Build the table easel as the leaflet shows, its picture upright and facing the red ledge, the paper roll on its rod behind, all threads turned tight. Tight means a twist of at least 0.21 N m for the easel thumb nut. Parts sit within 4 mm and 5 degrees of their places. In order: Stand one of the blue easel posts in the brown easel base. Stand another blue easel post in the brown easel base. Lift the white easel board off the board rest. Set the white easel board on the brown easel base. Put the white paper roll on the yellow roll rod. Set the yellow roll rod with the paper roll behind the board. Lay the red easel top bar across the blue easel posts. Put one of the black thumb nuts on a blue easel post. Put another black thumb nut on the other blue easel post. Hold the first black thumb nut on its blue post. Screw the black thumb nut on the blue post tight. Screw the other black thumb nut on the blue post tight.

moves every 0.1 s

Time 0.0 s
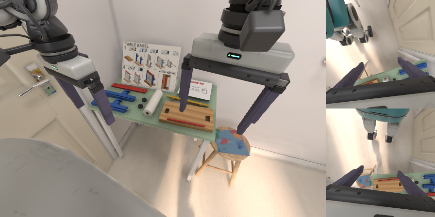C545 R529560299500600500413500550128e587502253 L448571315500600500413500550128e379514286

hold
B500500505
B502500518
B504500534
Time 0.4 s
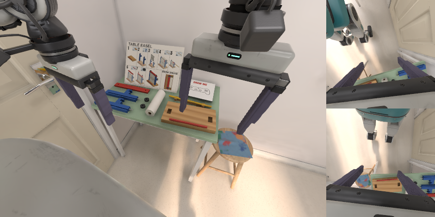C545 R529560299500600500413500550128e587502251 L448571315500600500413500550128e380514287

R499500501 L499500500 B505500549
B506500559
L499500499 B506501565
R499500500 B506501566
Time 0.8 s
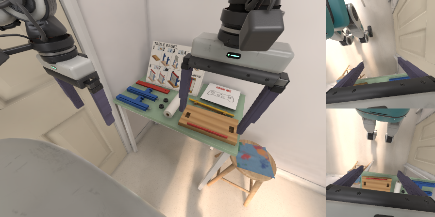C545 R529560299500600500413500550128e588502250 L448571315500600500413500550128e381514288

B506500562
B506500552
B504500539
R501500500 B502500523
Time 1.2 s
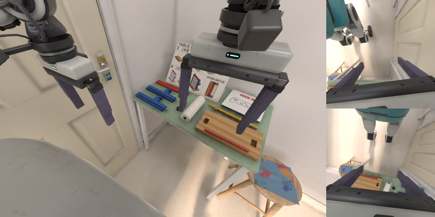C545 R528560299500600500413500550128e587502252 L448571315500600500413500550128e379514286

R501500499 L500500500 B503500507
L501500500 B510500499
B523500499
B537500500
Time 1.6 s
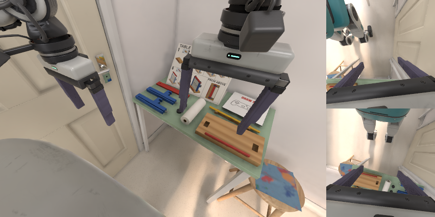C544 R529559299500600500413500550128e586502251 L448571315500600501413500550128e378514285

B548500500
B555500500
B560500500
L500500501 B561500500
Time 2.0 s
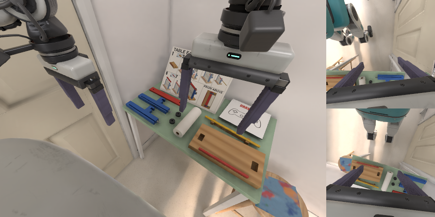C545 R529560299500600500413500550128e585502250 L448571315500600500413500550128e377514283

B558500501
B552500501
B544500500
B533500500
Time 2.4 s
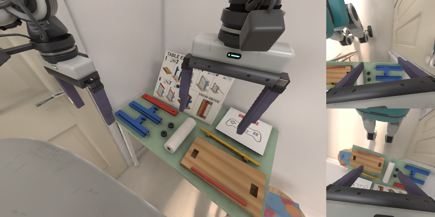C545 R529560299500600500413500550128e586502251 L448571315500600500413500550128e378514284

B520500500
B508500498
R499499498 B501500489
B501500474
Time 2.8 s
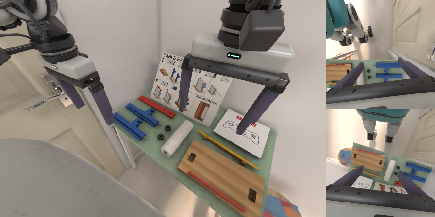C545 R529560299500600500413500550128e587502254 L448571315500600500413500550128e379514285

L501500500 B504500457
R502501501 L502500501 B506500444
B507500437
R501500499 B507500435
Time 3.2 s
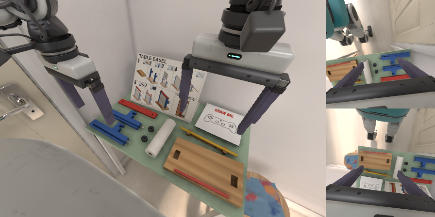C545 R529560299500600500413500550128e586502255 L448571315500600500413500550128e377513283

B506499438
B505499446
B504500459
B503500475
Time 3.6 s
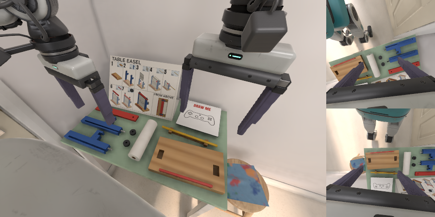C545 R529560299500600500413500550128e587502253 L448571315500600500413500550128e378513285

R498500501
L499500500
hold
hold
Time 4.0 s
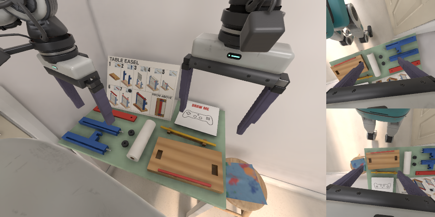C545 R529560299500600500413500550128e587502253 L448571315500600500413500550128e379514286

R500500500
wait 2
L494506504501495500460
L487513508502490501460
L481518514503486501460
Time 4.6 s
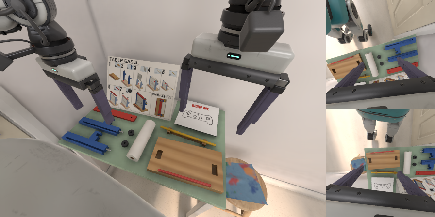C545 R529560299500600500413500550128e587502253 L445574317500600502410499543114e378516284

L477520520504483502460
L475520524505482502474
L474520525505483502500
L474519524505483502500
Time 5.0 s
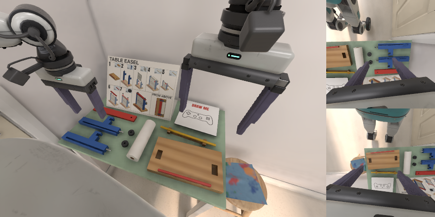C545 R529560299500600500413500550128e587502253 L435583327496600507402495518081e376513278

L475519523505482502500
L476518520504482502500
L477517516504482501500
L478517512505482501500
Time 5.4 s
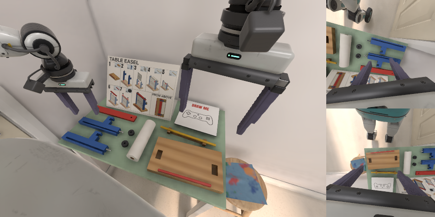C545 R529560299500600500413500550128e587502253 L424591335491599511401492490066e376511276

L479517508505483502500
L480516505504483502500
L482516502504482501500
L483516499504482501500
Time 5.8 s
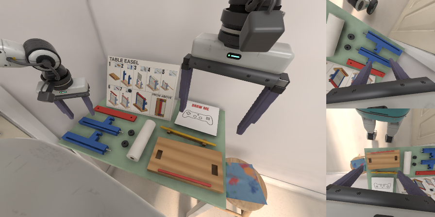C545 R529560299500600500413500550128e587502253 L415599338486598514407492463066e377509275

L484516496504483502500
L486516493504483502500
L487516491504482502500
L488515490504482501500
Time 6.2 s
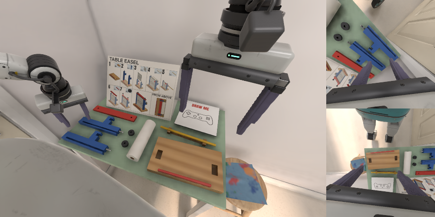C545 R529560299500600500413500550128e587502253 L408606335479597516421493439066e377507275

L490515490504482501500
L492515490504482502500
L493516490504482502500
L494516491504482501500
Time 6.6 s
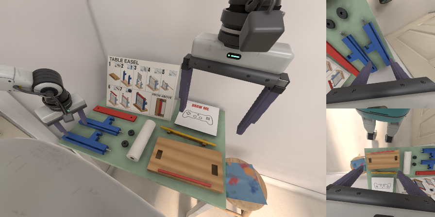C545 R529560299500600500413500550128e587502253 L404613331472595515441496420066e378508277

L495515492504483501500
L496513494503485501500
L498512496502487501500
L499511498502490501500
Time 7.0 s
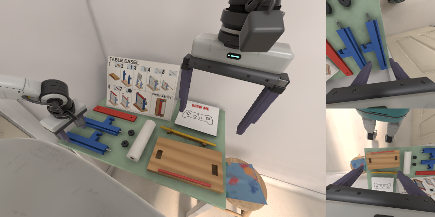C545 R529560299500600500413500550128e587502253 L403619328468594513461499408066e377512280

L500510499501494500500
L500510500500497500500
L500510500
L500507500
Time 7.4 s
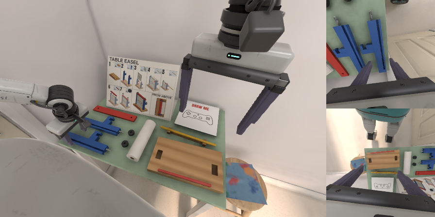C545 R529560299500600500413500550128e587502253 L403624328467594511467500406066e377516283

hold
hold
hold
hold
